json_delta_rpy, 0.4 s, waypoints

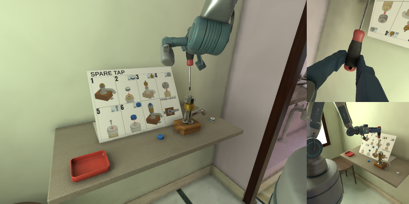R 594 -93 370, 87 -49 -11, 48 87 -7, 31. Base. Camera 98 324 381, 82 -46 -36, -48 -88 2

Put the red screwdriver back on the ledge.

{"arm": {"position": {"x": 8.4, "y": 111.5, "z": -16.0}, "rotation": {"roll": -9.7, "pitch": 16.0, "yaw": 18.3}, "grip": 0.02}, "base": {"forward": 0.1, "left": 0.1, "turn_left": 0.0}}
